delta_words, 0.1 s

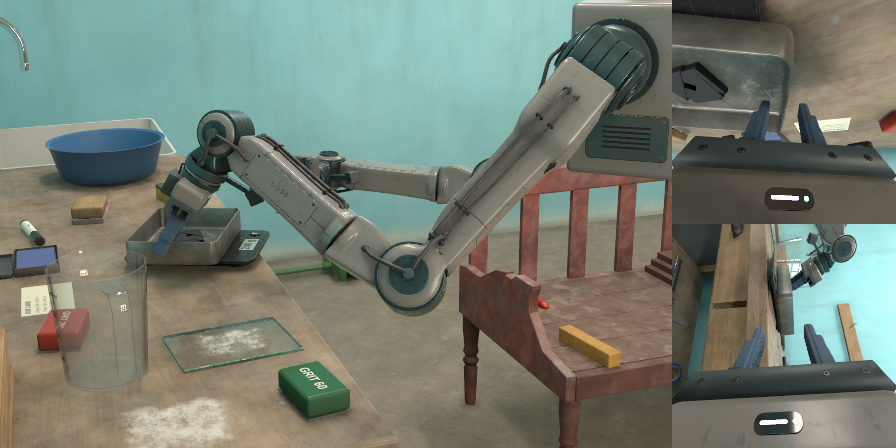R -116 489 1837, -42 0 -91, 0 -100 0, 50. L -283 469 1481, -52 85 5, -10 -1 -99, 36. Camera 524, -1 29 96, 100 3 0

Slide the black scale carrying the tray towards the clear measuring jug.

R up 13 L up 14
